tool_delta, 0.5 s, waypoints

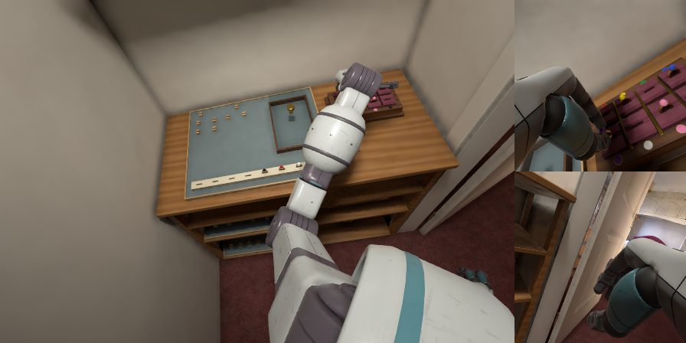R 462 980 150, 18 82 54, 57 -53 62, 30, tips 21 33 154, 30 83 155, 6 83 154. L 191 718 727, -3 99 15, 9 15 -98, 0, tips 21 -44 153, 24 -72 155, 9 -56 79. Base. Camera 1604, -15 83 53, 98 18 0

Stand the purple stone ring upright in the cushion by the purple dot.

R500500500t500500500i500500500m500499499 L500502511500500500500t501493498i501507498m500500500 B500500500
